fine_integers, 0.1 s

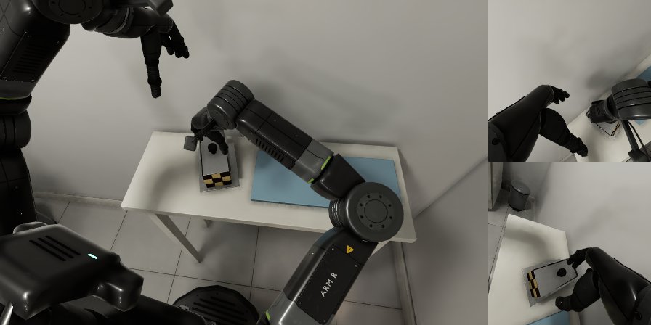R 498 5 199, 7 -5 -100, 44 90 -1, 70, tips 15 5 124, 24 89 125, 6 89 125, -10 40 64, -22 40 58. L 473 37 441, 0 0 -100, -100 0 0, 96, tips 15 12 123, 21 -106 124, 4 -106 125, -13 -107 122, -28 -104 102. Base. Camera 115 -240 742, 52 22 -83, 28 -96 -8
49832,484,19908,6896,29842,-446,6959,1507,455,12417,2410,8943,12524,641,8885,12507,-1005,4028,6354,-2194,3983,5770,47348,3701,44114,22213,-22195,-20,9600,1504,1197,12309,2111,-10565,12424,396,-10618,12530,-1255,-10691,12154,-2815,-10437,10222,0,0,0

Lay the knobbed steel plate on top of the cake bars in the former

46452,-2465,21298,6905,29897,-480,7016,1513,448,12414,2407,8970,12522,637,8916,12508,-1004,4031,6548,-2183,4000,5785,47368,3529,44128,22208,-22203,-26,9600,1502,1196,12309,2111,-10564,12424,395,-10618,12530,-1256,-10691,12154,-2815,-10437,10222,10,-19,-1
